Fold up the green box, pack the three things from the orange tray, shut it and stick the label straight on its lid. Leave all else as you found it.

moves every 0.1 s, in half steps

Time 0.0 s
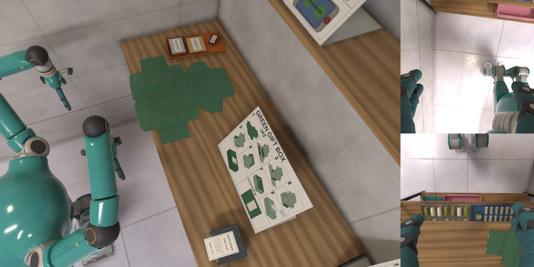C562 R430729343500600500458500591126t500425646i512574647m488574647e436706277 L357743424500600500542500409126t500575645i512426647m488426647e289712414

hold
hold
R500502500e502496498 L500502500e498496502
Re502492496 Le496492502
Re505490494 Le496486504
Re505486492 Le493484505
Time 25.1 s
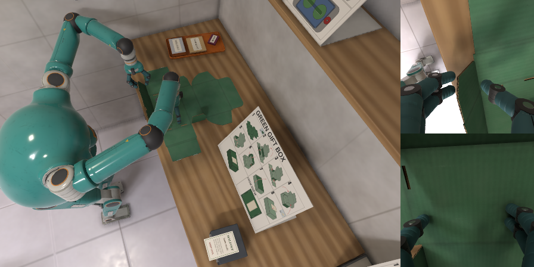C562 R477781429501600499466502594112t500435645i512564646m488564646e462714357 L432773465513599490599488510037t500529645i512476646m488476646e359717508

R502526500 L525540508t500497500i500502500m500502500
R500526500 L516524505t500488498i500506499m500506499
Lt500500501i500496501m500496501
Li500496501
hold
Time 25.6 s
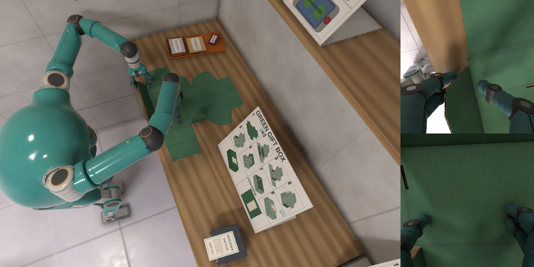C562 R477781429501600500465500594112t500434645i512563646m488563646e463714356 L434778466513599490599488509030t500524645i512477646m488477646e362719509

Ri500501501
hold
Rm500502501 L504502502
Ri500502501
Rt500501501 L504502502
Rm500502500
R500526500i500502500
Rt500501500
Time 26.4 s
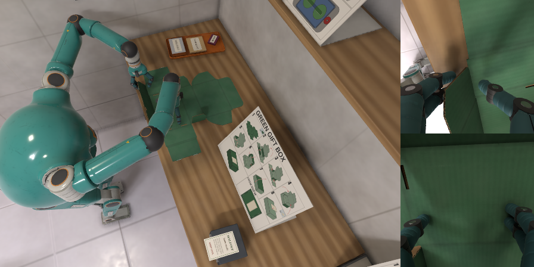C562 R477781429501600500465500594112t500435646i512564647m488564647e463714356 L434778466513599490599488509032t500525645i512476647m488476646e362719509

L506504505
Rm500502499 L513510507
L529504509500510500500
L551486509502528498500
Ri500502500 L564476500505546494500
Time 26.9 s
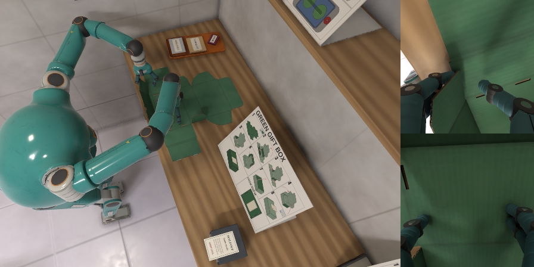C562 R477781429500600500465500594113t500435645i512564647m488565646e463714356 L442776467513599489599487495033t500525645i512475647m488475647e367721508

Rm500499500 L562476486503560494500
L553482473499566494500e554506485
Ri500503500 L544486462497568494500
L535488453497566494500m500504500
L525492446495562493500
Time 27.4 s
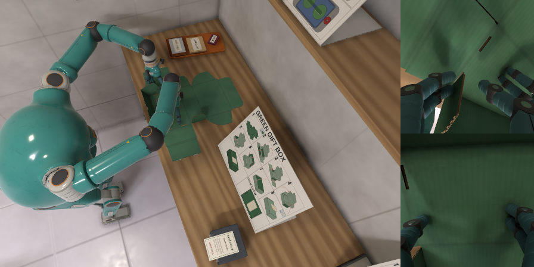C562 R477781429500600500465500594113t500435645i512564647m488565646e463714356 L454771457510598480576480439034t500525645i512475647m488473647e382724504

L514498441495556493500m500505499
L500502438497550490500
L489508441499542488500m500505499
Rt500502501 L481514450501534492500m500504499
L481514464501526494500
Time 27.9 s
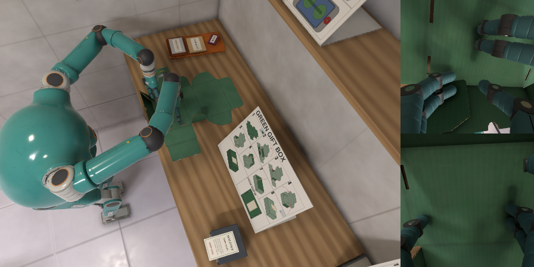C562 R477781429500600500465500594113t500435645i512564647m488565646e463714356 L452773441509597476543474414032t500525645i512475647m488477647e389727501

L490510481500514496500
L496488504500498502500
L498454522497484506500
L491426527502490504500
Ri500503500 L478414524510512501500m500499500e490452501
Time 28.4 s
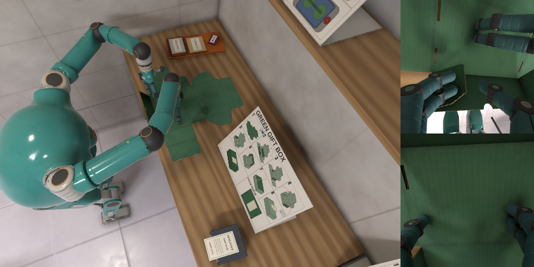C562 R477781429500600500465500594113t500435646i512564646m488565646e463714356 L449761444508597478544476413032t500525645i512475647m488478646e387724502

L490436539514540495500t500496500i500505500m500504500
L528480569515564491500
Ri500503500 L554510589517576492500i500505500
L561520596517580490500t500496501i500505500m500503501
L560522594517582490500t500496501i500505500m500504501
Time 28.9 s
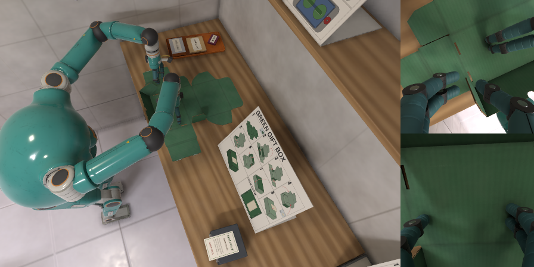C562 R477781429500600500465500594112t500435646i512564646m488565646e463714356 L458758464507599487481489402021t500520645i512481647m488482647e389722501

Rm500499500 L558526594517582492500t500496500i500505500m500504500
L560538590514582499500t500497499i500503499m500503499
L558552586513582507500t500490496i500508497m500508497
L557560580513580513500t500497499i500503499m500503499
Rm500499501 L557564578513580515500t500494498i500505499m500505499
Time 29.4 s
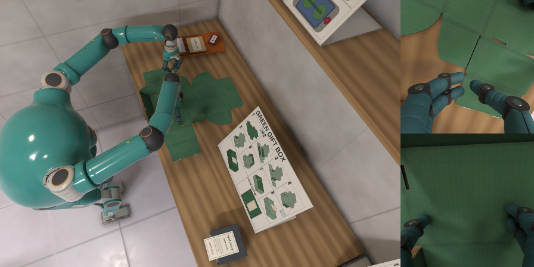C562 R477781429500600500465500594112t500435646i512564646m488564646e463714356 L472770488496600496418495443007t500512644i512488645m488489645e400726494

L547558559509564513500t500504502i500497501m500497501
L524548524505530507500i500497501
L510536501t500504502
L506530497502502498500i500498501m500498501
L507520495
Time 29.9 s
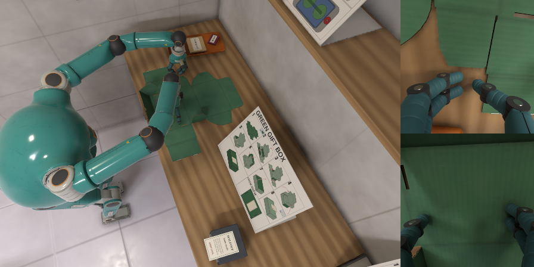C562 R477781429501600500465500594112t500435646i512564647m488564647e463714356 L477780492492600501408493461013t500516645i512486646m488486646e408730488

L507510489
L507504487
Ri500504500 L507502487
L507502489
hold
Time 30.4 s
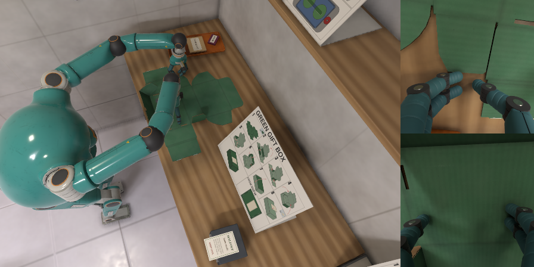C562 R477781429500600500465500594112t500434646i512563647m488564647e463714356 L477781491492600502408493460013t500516645i512485647m488486647e408730487

Rt500502500
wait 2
L507492493
L505480492
L507468489
Ri500505499 L509464485
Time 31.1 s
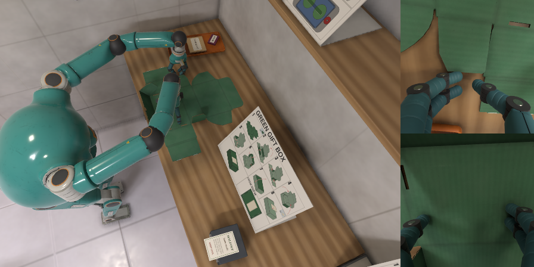C562 R477781429500600500465500594112t500435645i512564647m488564647e463714356 L477776490492600502408493460014t500516645i512485647m488486647e409728487

Rm500500499 L512460477
L515460469
Rt500502501 L518464461
L514472461496494500500t500504500i500495500m500496500
Rm500500501 L489486487486464497500t500510500i500487501m500490500
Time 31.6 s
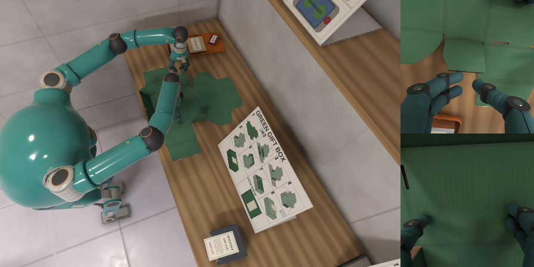C562 R477781429500600500465500594112t500435645i512565646m488564646e463714356 L480765483493600501409494459014t500516645i512485646m488485647e412723483

L466498517476436494500i500486501
L472502525482450496500i500490500
Ri500503500 Li500498500
Ri500498501 Li500502500
Ri500496501
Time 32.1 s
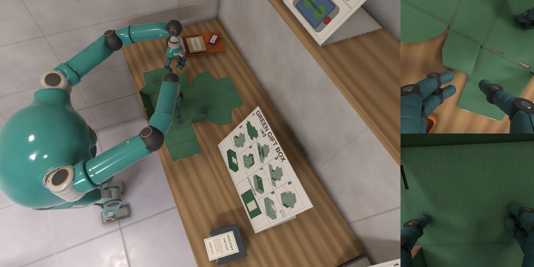C562 R477781429501600500465500594114t500435645i512568646m488563646e463714356 L475765485497599488426490434034t500526645i512474647m488476647e405725490

hold
Rm500501501
Ri500496500 L502502502
Rm500502500 L502504504
hold
Ri500497500 L502504502
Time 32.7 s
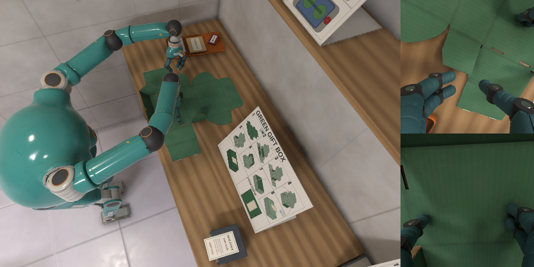C562 R477781429501600500465500594113t500434645i512565646m488563646e463714356 L475765485497599488426490434033t500526645i512475647m488476647e405725490

Rt500503501m500503501
Ri500497501
L495530512494480501500
L481578526486448503500
Ri500499501 L482588524482434504500
Rm500503500 L496554500482442504500
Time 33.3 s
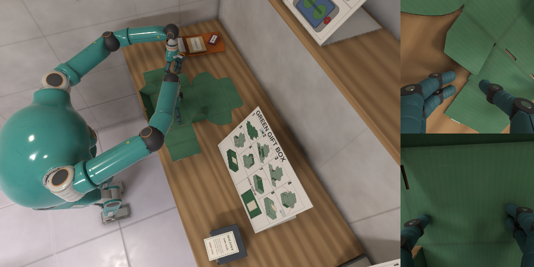C562 R477781429501600500465500594111t500435646i512563647m488563647e463714356 L472777488500598479450482415033t500526645i512475647m488476647e399732495

L511516473486458503500e491508505
L514502461488472501500
Ri500500501m500503499 L514490459492478497500
L513474463495480493500
Ri500501500 L517460465497478494500
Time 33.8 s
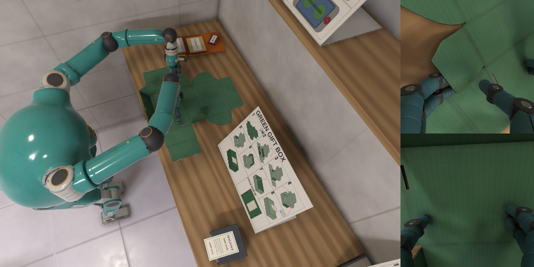C562 R477781429501600500465500594112t500435646i512563647m488565647e463714356 L475775478508595471476474407033t500526645i512475647m488476647e397733496

Rm500501499 L522460460494474495500
Rt500502500m500499500 L528470454492470499500
Rm500498500 L533478447492466503500
L533490445495466506500i500501499
L533504447495466508500
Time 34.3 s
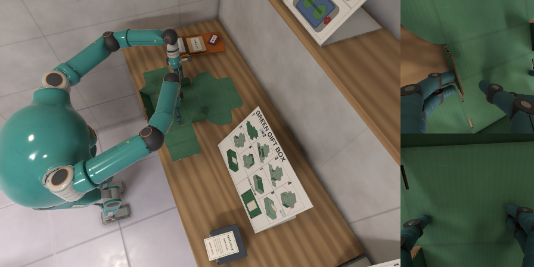C562 R477781429500600500466500594112t500435645i512563646m488565646e463714356 L482768465516594470504469405034t500526645i512474647m488476647e401730493

Ri500502501 L531516451493468511500i500502499
L530524457493470513500
L527528466497476514500i500503500
L520530476501484512500i500501500
L515528485503492510500
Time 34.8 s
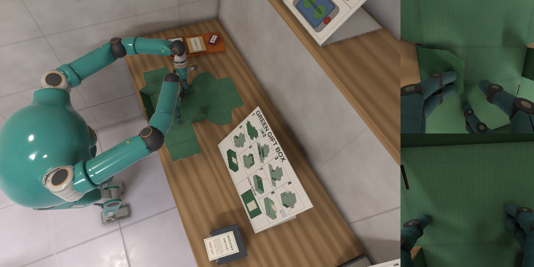C562 R477781429500600500465500594112t500435645i512563647m488564646e463714356 L489773454512595470531468411033t500526645i512476646m488475647e410732485

Ri500503500 L511522493i500499500
Rt500501501 L508516499
Lm500501500
L499496508502500498500t500498500i500501500m500501500
L492478519505500494500t500495499i500504499m500504499
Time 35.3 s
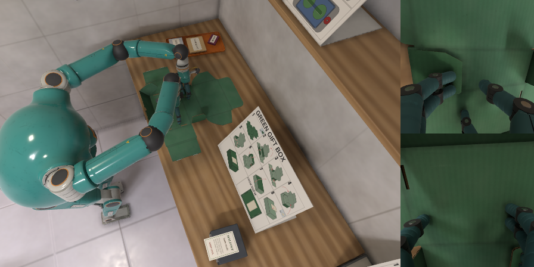C562 R477781429500600500465500594112t500435646i512563647m488564646e463714356 L490776453511595472533470410033t500526645i512476646m488476647e412732483

L487468533508498497500t500492498i500506499m500506499
Ri500504500 L486470541512498501500t500491497i500507498m500507498
L488480545518500506500t500494498i500505499m500505499
L487488549523500508500t500495499i500505499m500505499
L488496545527500509500t500498500i500503500m500502500
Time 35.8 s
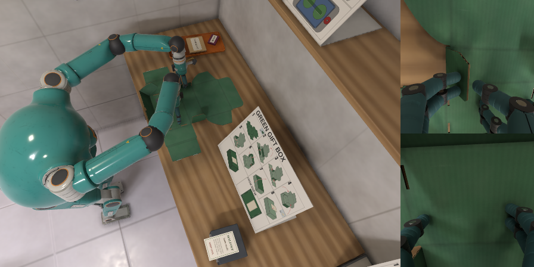C562 R477781429500600500465500594112t500435646i512563647m488564646e463714356 L486769464509599486534483407015t500516643i512483645m488484645e409726486

Ri500505500 L488504537529500509500t500496500i500504500m500503500
L494506526524500506500t500503503i500499502m500499502
L499504512t500501503i500501502m500501502
Lt500500502i500502501m500502501
Ri500505500 Lt500496500i500504500m500504500
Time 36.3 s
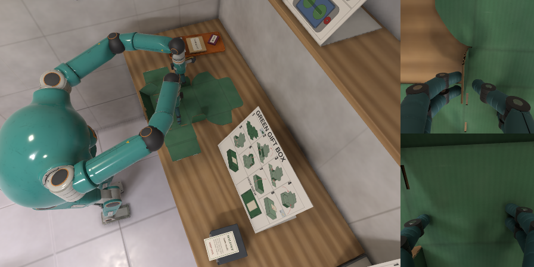C562 R477781429500600500465500594112t500435646i512563647m488564646e463714356 L484769470505600502534500406013t500515646i512485646m488485647e410724485

Lt500495500i500505500m500505500
Ri500506500 Lt500495500i500504500m500505500
Rt500500499 Lt500496500i500504500m500505500
Ri500506499 Lt500495500i500505500m500505500
Lt500495500m500505500
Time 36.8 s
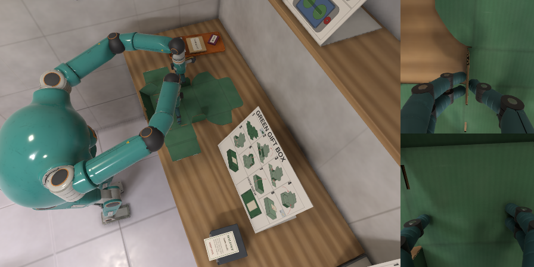C562 R477781429500600500465500594111t500436645i512564647m488564646e463714356 L484769470505600501534500406001t500509646i512491647m488491647e410724485

Rt500499500 Lt500499500i500501500m500501500
Lt500496497i500503498m500503498
Rt500499501i500506499 L498502502498500498500t500493496i500505497m500506497
L490500501496500496500t500490495i500507497m500508496
L482496498497500492500
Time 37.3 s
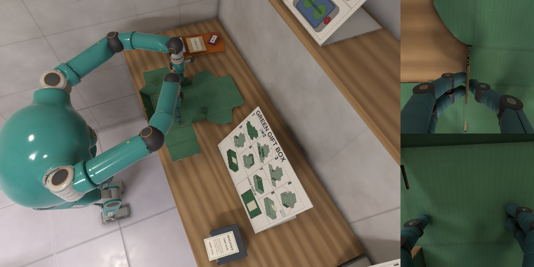C562 R477781429500600500465500594112t500435646i512563647m488564646e463714356 L482769469508600500534498406000t500508645i512492646m488492647e408724487

Ri500507498 L475496492499500490500
L469498487501494488500
L464500481501486488500
L464506477499476488500
Ri500497501 L469512471497466488500e470496521
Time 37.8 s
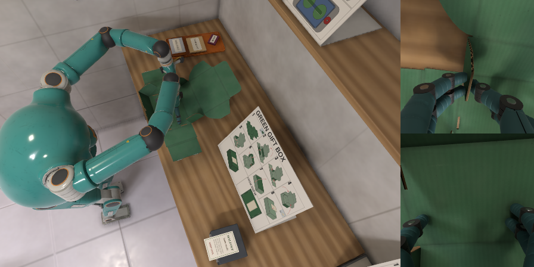C562 R477782429501600500465501594117t500433645i512570645m488564646e462714357 L475768465521598504546494412000t500508645i512493646m488491647e398725495

Ri500495501m500499501 L473520467493458487500
Rt500502500i500495501 L479526468491450489500
Rt500502501i500495501m500499502 L485530468487448493500i500503499m500510496
Rt500503501 L493532471484448495500
Ri500495501 L498530478486452497500
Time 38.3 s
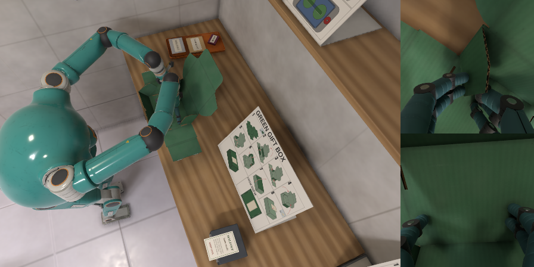C562 R477781429501600500465500594115t500434645i512566646m488565646e462714357 L471773457528596507580481443000t500509646i512494645m488490647e395726497

Rt500503501i500495501m500499502 L504526482488460497500
L505530490490474499500
Rt500501501i500498502m500501502 L502538496
R502512498498502502500i500500501m500502501 L500540500498496502500
R502496498502502504500t500499500e503492492 L502540502
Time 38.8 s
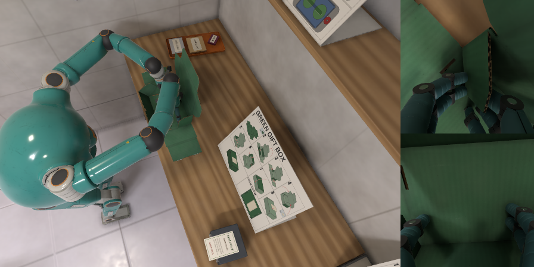C562 R477781429500600501465500594113t500435646i512564647m488566648e463714356 L471779455528596507588478457000t500509646i512493645m488494646e397730496

R485468493510500505500i500502500e509474469 L502538504t500489495i500503500m500506498
R463436483518500506500t500498500m500500499e516458437 L500536504
R469414469514504505500m500500499e512452435 L500536504i500506498
R490406459506508505500t500501500i500500499m500501499e503448446
R513414447500528504500t500511499i500491499m500493499e497446445
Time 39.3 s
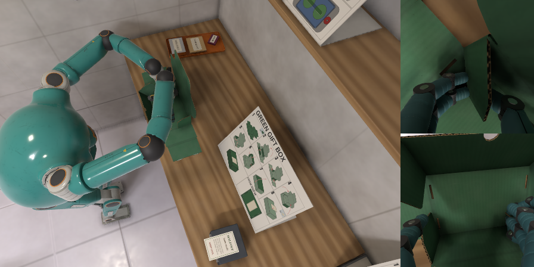C562 R471761421497599510471489595115t500434646i512565647m488567647e465703343 L471781455528596506587477457000t500511646i512494645m488497643e396731497

R529430430495556506500t500512500i500489500m500489500
R538462415493574507500t500510500i500488500m500489500
R543492404491582507500t500506500i500488500m500489500
R545510402489582505500i500488500m500489500e499486424
R546516400490582503500t500504500i500488500m500489500e495486425
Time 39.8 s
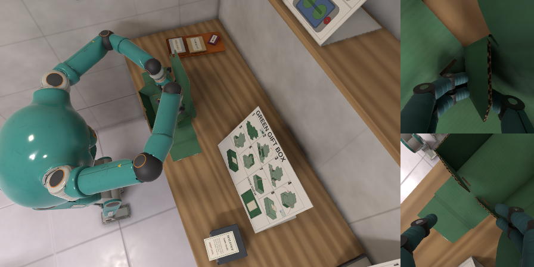C562 R482755396499600505542496591084t500447646i512547647m488549647e466695322 L471781455529596506587477457000t500511646i512494645m488497643e396731497

R542524397490578503500t500506500i500488500m500488500e495494425
R538534397490574503500t500508500i500488500m500488500e495502429
R536542397490574503500t500509500i500488500m500488500e493508429
R536544399490572503500t500509500i500488500m500488500e492512435
R530560416490558503500t500508500i500490500m500488500e497518451
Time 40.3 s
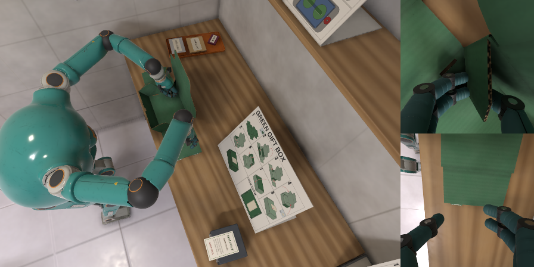C562 R491765367498600497590503543056t500458646i512530647m488532647e464696302 L471781455529596506587477457000t500511646i512494645m488497643e396731497

R522584440492542503500t500511500i500495500m500495500e505530470
R513576473496522502500t500512500i500496500m500494500e507524489
R504554496t500512500
R501534506t500504499i500495499m500494499
R501526508500500500500i500499500m500499500
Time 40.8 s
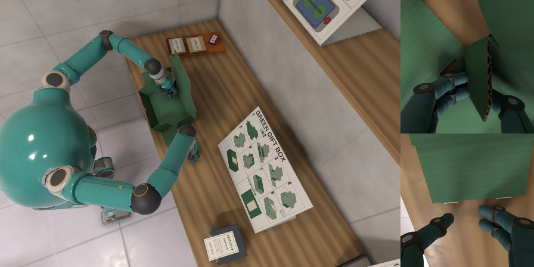C562 R492780362496600495595505529035t500472646i512523646m488524647e466702299 L471781455529596506587477457000t500511646i512494645m488497643e396731497

R501516512t500503500
R499508516m500501500
R499502516t500503500
R499502516i500502500
R499502516
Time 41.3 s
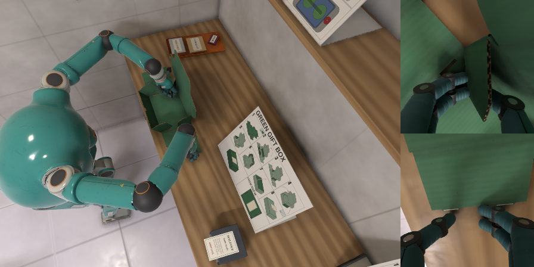C562 R492781364497600495596505528033t500474645i512523646m488524647e466702301 L471781455528596506587477457000t500511646i512494645m488497643e396731497

hold
Ri500502501
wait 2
R501494512i500503501
R503484510502494502500
R503478508512494497500
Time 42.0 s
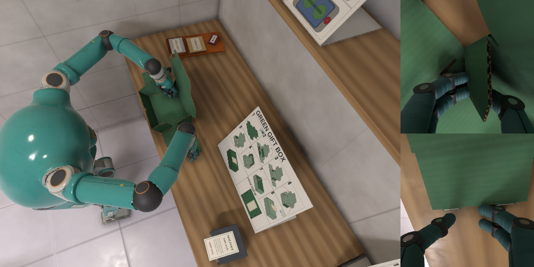C562 R492779364497600495595505529033t500474645i512524646m488524647e466702302 L471781455528596506587477457000t500511646i512494645m488497643e396731497

R501476506527496490500i500503501
R497480506540500486500
R495488506548504482500
R493494507552514485500
R493500507551526495500
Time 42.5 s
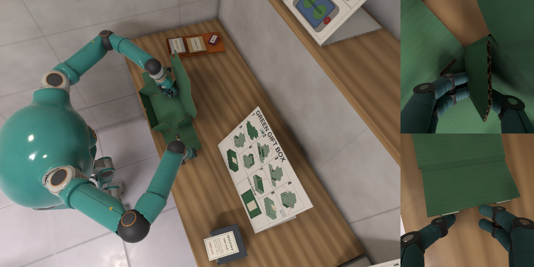C562 R491776365511594533597482518033t500474645i512525647m488524647e458704280 L471781455529596506587477457000t500511646i512494645m488497643e396731497

R498502504545532508500e464516438
R504502500534532519500i500501500
R505492507522522526500t500499501i500499499
R502480516511506529500i500498499
R500480518506496521500t500499501
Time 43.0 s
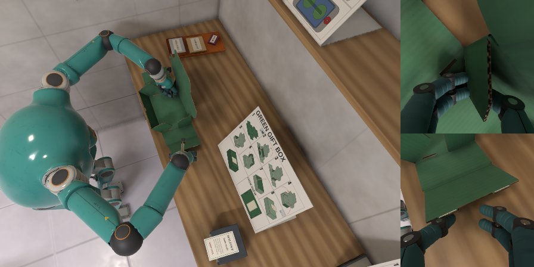C562 R490773366501585552600500498034t500474646i512525647m488524647e454707272 L471781455529596506587477457000t500511646i512494645m488497643e396731497

R503490514
hold
hold
R506480527495494514500t500498500i500501500m500502500
R507456551492484521500t500495500i500504500m500504500
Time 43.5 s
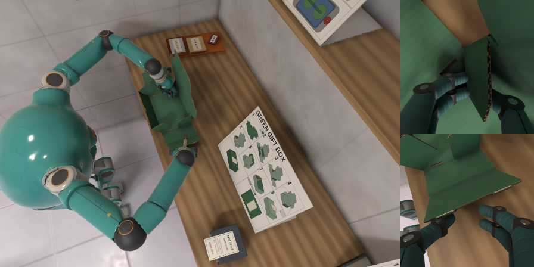C562 R490768370492586551600508503035t500473646i512525646m488525647e456707275 L471781455529596506587477457000t500511646i512494645m488497643e396731497

R502446566495470508500t500490499i500508500m500508500
R492446568501460486500t500494500i500504500m500504500e523478556
R468454559503462472500t500487499i500510500m500510500
R441470551499472464500t500492500i500504500m500505500
R423486547498490458500t500489500i500513500m500512500
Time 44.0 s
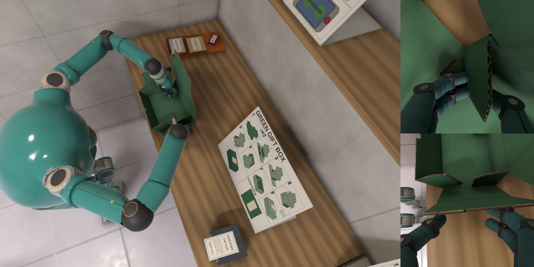C562 R481757385496588547594488531059t500459645i512536647m488535647e461701287 L471781455528596506587477457000t500511646i512494645m488497643e396731497

R415498546496504457500t500498500i500507500m500505500
R418512541499512470500t500493500i500514499m500511500
R433524532500516484500i500511499
R449530527499528488500i500510499e503466557
R461530527497542486500e511472577
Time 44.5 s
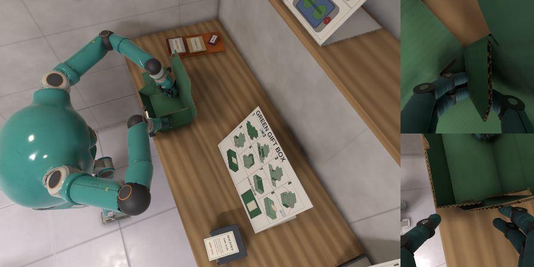C562 R462761394525587543593466515081t500452645i512554646m488547647e459690297 L471781455528596506587477457000t500511646i512494645m488497643e396731497

R469526527497548486500i500501500e521494594
R487520527497540488500i500497501e526514587
R510512525495526491500i500495501
R528500523490514495500i500493501
R536488521488504497500t500503500i500497501m500497500
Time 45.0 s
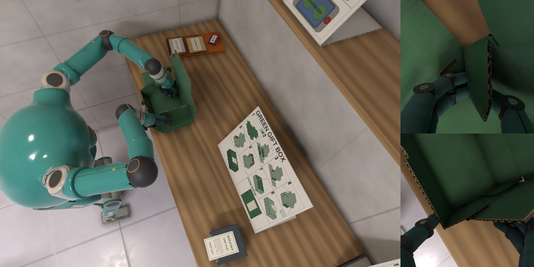C562 R462763400543586529590457493081t500451645i512551646m488547647e463690317 L471781455529596506587477457000t500511646i512494645m488497643e396731497

R538486522488494495500t500509500i500494501m500493500
R540486524491486489500t500513500i500492501m500490500
R530492525493472487500t500509500i500494500m500494500
R514500523495460489500t500501500i500498500m500501500
R504504524490456499500t500494500i500502499m500507500e503504492
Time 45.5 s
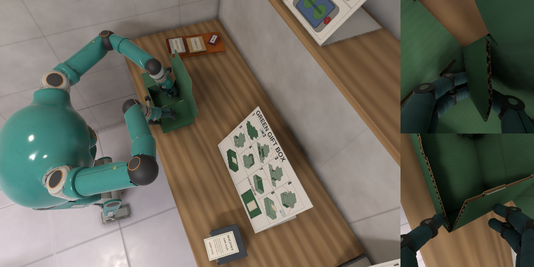C562 R468761405543584532585450517069t500457646i512546647m488540647e463691318 L471781455529596506587477457000t500511646i512494645m488498643e396731497

R502508526481454508500t500496500i500499500m500505500e502502504
R502514524472458519500t500496500i500499500m500504500
R502520522465464527500i500498500m500502500
R502520522463468531500t500499500i500498500
R504520520461474530500
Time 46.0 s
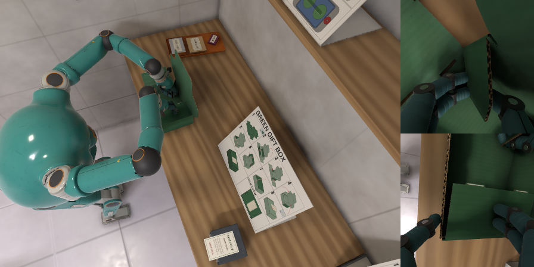C562 R468764411515598516580478556077t500453646i512546647m488546647e465694326 L471781455529596506587476458000t500511646i512494645m488498643e396731497

R505520514465480529500
R503520510471486527500t500498500i500503500m500503500
R496520498482492516500t500493500i500507500m500507500
R485520485493492505500t500496500i500503500m500504500
R492516473500474500500t500491500i500508500m500510500
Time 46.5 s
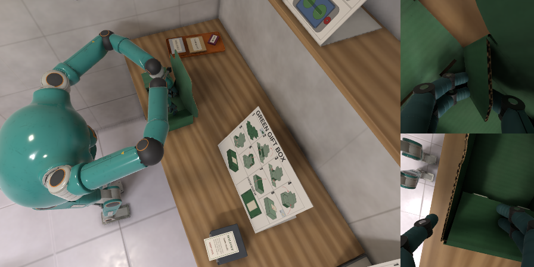C562 R465768410500600500573500568088t500448646i512550647m488555646e465699337 L471781455529596506587476457000t500511646i512494645m488498643e396731497

R507514467504452500500t500499500i500501500m500501501e512510459
R523516470504438500500t500501500m500498501e512514461
R532518479504430500500t500507500m500497501e513524469
R537518491504428500500t500512500i500490500m500488501e512526483
R540518502506426501500i500488500m500487500e511528491
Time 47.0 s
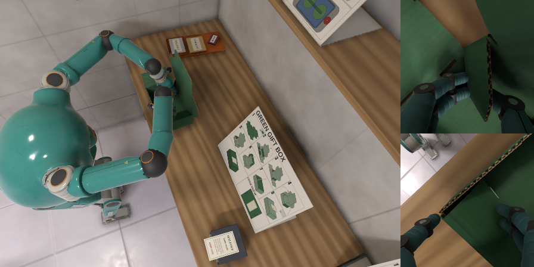C562 R471771406498600505520495598080t500453646i512548647m488553647e468704329 L471781455529596506587476457000t500511646i512494645m488498643e396731497

R537522512507414495500t500506500i500488500m500501500e510532499
R533530515505404486500t500503500i500488500m500505500e509534507
R525536508503432488500t500502500i500498500m500507500e506522503
R516538496501472494500t500497500i500502500e505516494
R509526493498494498500t500501500
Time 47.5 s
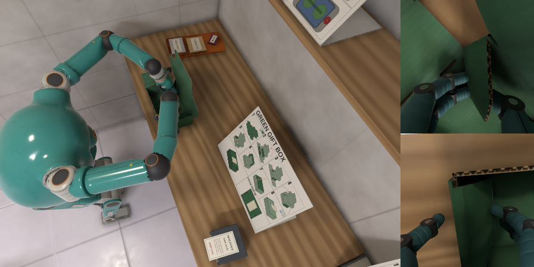C562 R477779407501600508464492593075t500457646i512541646m488556647e470710329 L471781455529596506587476457000t500511646i512494645m488498643e396731497

R504514496t500504500
R504504500t500504500
Rt500505500
Rt500505500
hold
Rt500505499i500499500
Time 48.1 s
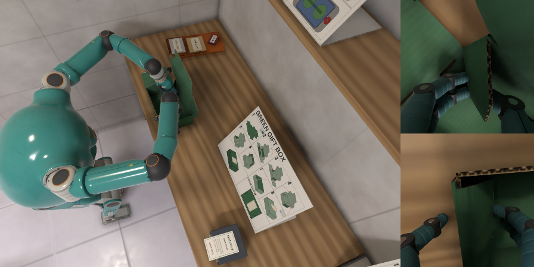C562 R477779407501600508464493593069t500464646i512543646m488556647e471711328 L471781455529596506587476457000t500511646i512494645m488498643e396731497

Rt500505499
Rt500505500
Rt500504500i500499500
Rt500504500
Rt500505500
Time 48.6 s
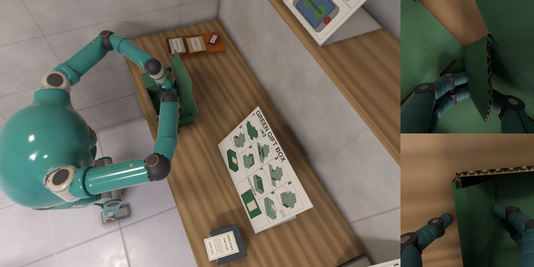C562 R477779407501600508464493593063t500470645i512543646m488556647e470711328 L471781455529596506587476457000t500511646i512494645m488498643e396731497

hold
Rt500504500
Rt500504500
Rt500504500
Rt500504500
